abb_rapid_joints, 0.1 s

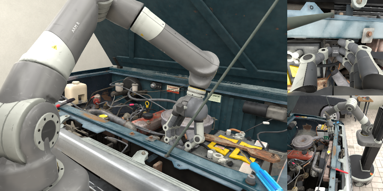R joints -29 41 -57 104 11 83 -155, 522 -94 891, -21 10 -97, 2 100 9, 20, tips 0 -21 176, 30 16 177, 0 22 179, -30 16 177. Torso joints 680. Camera -61 -403 1228, 74 62 -25, 65 -76 4
MoveAbsJ [-29.3,40.7,-56.6,104.1,11.4,83.5,-155.1], vmax, fine, tool0;
g_MoveTo 20.2;
Set_thumb [0.0,-21.3,175.8];
Set_index [30.3,16.2,176.9];
Set_middle [0.0,22.2,178.9];
Set_ring [-30.3,15.6,176.8];
Set_torso [679.9];

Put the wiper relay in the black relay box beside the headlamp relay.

MoveAbsJ [-29.4,40.7,-56.7,104.1,11.3,83.4,-155.0], vmax, fine, tool0;
g_MoveTo 5.3;
Set_thumb [0.0,-15.9,173.9];
Set_index [30.3,16.1,177.0];
Set_middle [0.0,11.3,174.9];
Set_ring [-30.3,16.3,176.9];
